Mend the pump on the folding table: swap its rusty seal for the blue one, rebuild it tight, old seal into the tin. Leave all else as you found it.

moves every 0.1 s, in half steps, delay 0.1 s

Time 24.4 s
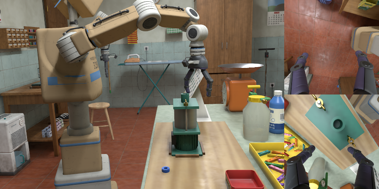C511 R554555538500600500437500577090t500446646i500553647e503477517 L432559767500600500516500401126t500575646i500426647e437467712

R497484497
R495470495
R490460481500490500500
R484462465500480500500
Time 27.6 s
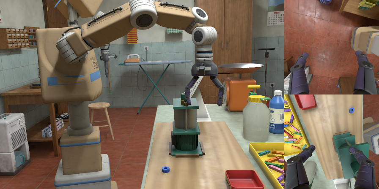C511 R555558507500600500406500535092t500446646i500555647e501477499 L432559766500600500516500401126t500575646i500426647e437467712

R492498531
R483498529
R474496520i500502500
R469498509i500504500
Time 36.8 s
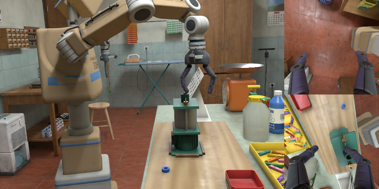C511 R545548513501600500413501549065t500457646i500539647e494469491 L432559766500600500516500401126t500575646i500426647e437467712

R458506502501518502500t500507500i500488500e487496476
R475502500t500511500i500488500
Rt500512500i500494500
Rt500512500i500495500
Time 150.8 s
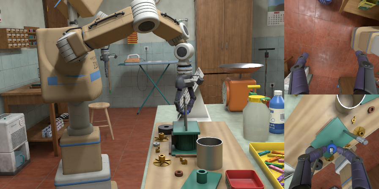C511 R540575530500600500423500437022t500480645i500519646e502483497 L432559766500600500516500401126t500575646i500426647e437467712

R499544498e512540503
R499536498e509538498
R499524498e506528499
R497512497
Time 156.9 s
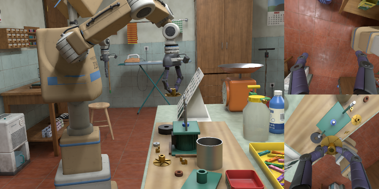C511 R532550541500600501423500437018t500483646i500517647e496467500 L431559767500600500516500401126t500575646i500426647e437467712

R537544441
R522550462
R512538476
R505518489
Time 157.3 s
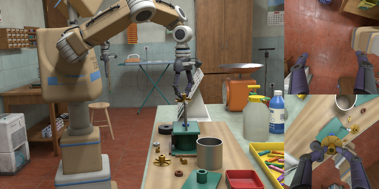C511 R539557531500600500423500437018t500483646i500517647e499473497 L432559766500600500516500401126t500575646i500426647e437467712

hold
R499498498
hold
R497500497
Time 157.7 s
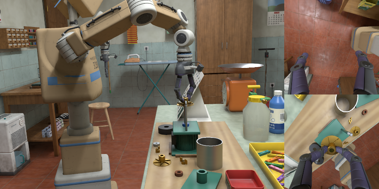C511 R540559530500600500423500437018t500483646i500517647e499473497 L432559767500600500516500401126t500575646i500426647e437467712

R497504497
R497510497
R497516497
R497520497
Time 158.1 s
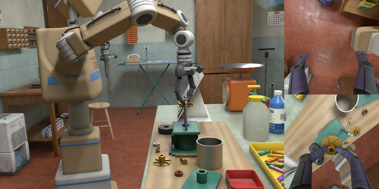C511 R540561530500600500423500437018t500483646i500517647e499475496 L432559766500600500516500401126t500575646i500426647e437467712

R499524498
R499530498
R499540498e510518509
R497546497
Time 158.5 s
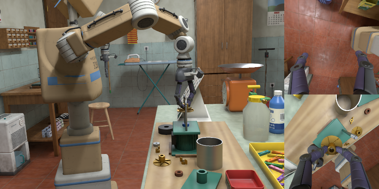C511 R540567530500600500423500437018t500483646i500517647e501478496 L432559766500600500516500401126t500575646i500426647e437467712

R497546497
R497540497
R499528498e510534500
R499520498
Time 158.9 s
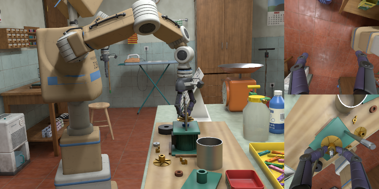C511 R540576530500600500423500437018t500483646i500517647e503484496 L432559766500600500516500401126t500575646i500426647e437467712

R497510497
hold
hold
hold
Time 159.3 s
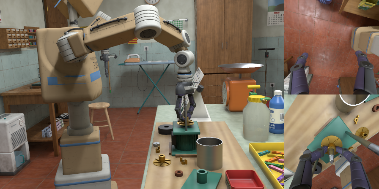C511 R540578530500600500423500437018t500483646i500517647e503485496 L432559767500600500516500401126t500575646i500426647e437467712

R499498498t500507498i500490497
R499496498t500499500i500499500
R498494500t500498500i500502500
R498492500t500496500i500504500
R499480498t500493499i500508499
R499462498t500494500
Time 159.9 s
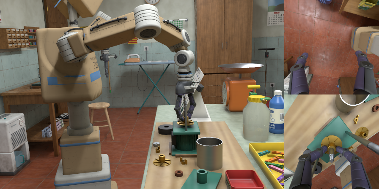C511 R540577530500600500423500437027t500478646i500522647e503485496 L432559766500600500516500401126t500575646i500426647e437467712

R497440497i500504500
R496426501t500495500i500505500
R495414511t500483500i500516500
R491414527t500473500i500527500
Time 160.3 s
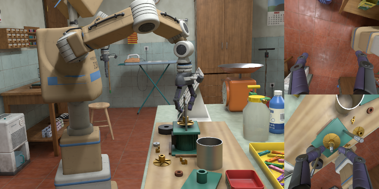C511 R540565530501600500423501437040t500471646i500528647e500477496 L432559766500600500516500401126t500575646i500426647e437467712

R484426548t500476500i500525500e489448547
R479446567e492456560
R475486578
R474528580i500502500
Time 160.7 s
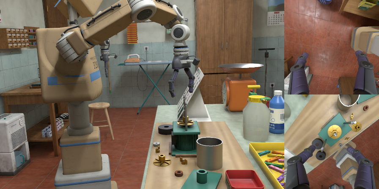C511 R537552542501600500423500437092t500445646i500554647e498469505 L432559767500600500516500401126t500575646i500426647e437467712

R477560577
R479572569
R478576565
R477580567
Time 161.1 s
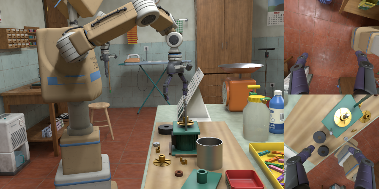C511 R532564557500600500423500437094t500444646i500555647e503477516 L432559766500600500516500401126t500575646i500426647e437467712

R479578567
R480576565
R479578567
R480576565
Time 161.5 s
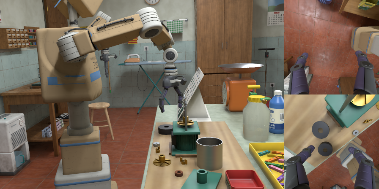C511 R529581571499600500423499437094t500444646i500555647e505489529 L432559767500600500516500401126t500575646i500426647e437467712

R478574563
R483564553
R486548542
R489532526
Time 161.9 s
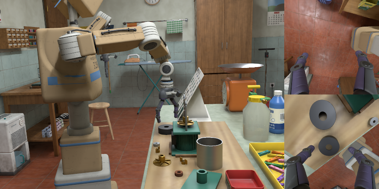C511 R525597585499600500423499437094t500444646i500555647e503500542 L432559767500600500516500401126t500575646i500426647e437467712

R495514513
hold
hold
hold
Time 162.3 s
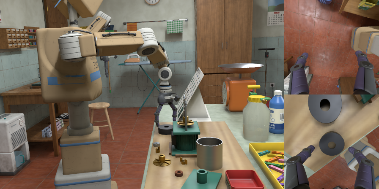C511 R524599587500600500423500437094t500444646i500555647e502502544 L432559767500600500516500401126t500575646i500426647e437467712

R497506495
R497518495
R497526497
R499528498t500506500i500496500
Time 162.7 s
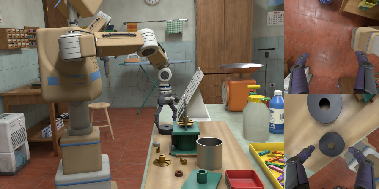C511 R524602587500600500423500437094t500444646i500555647e502505545 L432559767500600500516500401126t500575646i500426647e437467712

R499524498
R497518497i500496500
R497510497i500496500
Ri500496500
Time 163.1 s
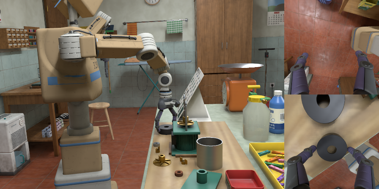C511 R524607587500600500423500437085t500450646i500551647e501508545 L432559767500600500516500401126t500575646i500426647e437467712

Rt500501500i500495500
Rt500503500i500495500
Rt500503500i500495500
Rt500501500i500498500
Rt500505500i500491500
R497490497t500510500i500484499
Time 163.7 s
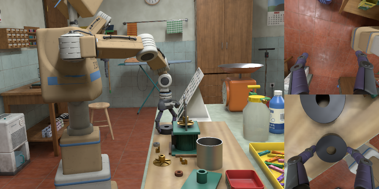C511 R524607587500600500423500437079t500451646i500547647e501508545 L432559767500600500516500401126t500575646i500426647e437467712

R497476497t500511500i500482499
R499460494t500513499i500482498
R502440482i500482498
R506424468t500513499
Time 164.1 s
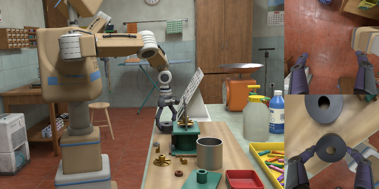C511 R525600586500600500423500437076t500452646i500545647e503503543 L432559767500600500516500401126t500575646i500426647e437467712

R509412455
R511408445
R513404439
R513406437
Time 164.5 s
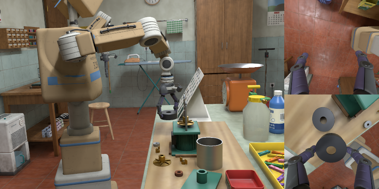C511 R527582576501600501423501437076t500452646i500545647e505489530 L432559766500600500516500401126t500575646i500426647e437467712

R513406437
R513408439
R513410439
R515410438e473432467
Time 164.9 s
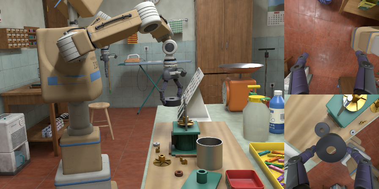C511 R530563564501600501423501437076t500452646i500545647e503477519 L432559766500600500516500401126t500575646i500426647e437467712

R514414435e470434470
R516422428
R519448414
R524474401
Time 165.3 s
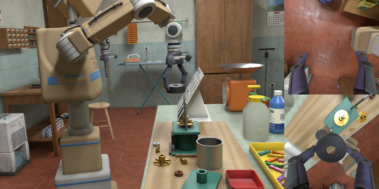C511 R534548549500600501423501437076t500452646i500545647e497466509 L432559767500600500516500401126t500575646i500426647e437467712

R525490397
R524500401
R515530432
R506560467
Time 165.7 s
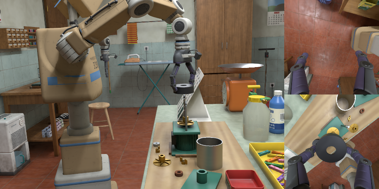C511 R539550531500600501423500437076t500452646i500545647e496467498 L432559766500600500516500401126t500575646i500426647e437467712

R499562487
R499544496
R498520500
R496506499
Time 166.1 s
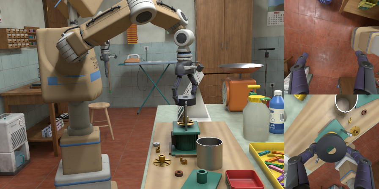C511 R540560530500600500423500437076t500452646i500545647e499473497 L432559767500600500516500401126t500575646i500426647e437467712

hold
hold
R499504498
R497512495
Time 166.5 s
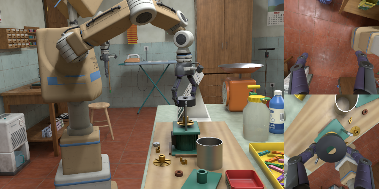C511 R540560530500600500423500437076t500452646i500545647e499473497 L432559766500600500516500401126t500575646i500426647e437467712

R497518495
R497522497
R499532498
R499540498
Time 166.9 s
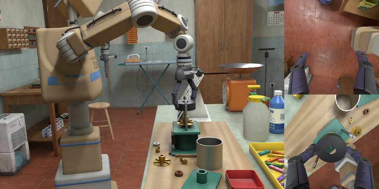C511 R540566530500600500423500437076t500452646i500545647e500476496 L432559766500600500516500401126t500575646i500426647e437467712

R497548497
R497554497
R499550498
R499546498e512540501
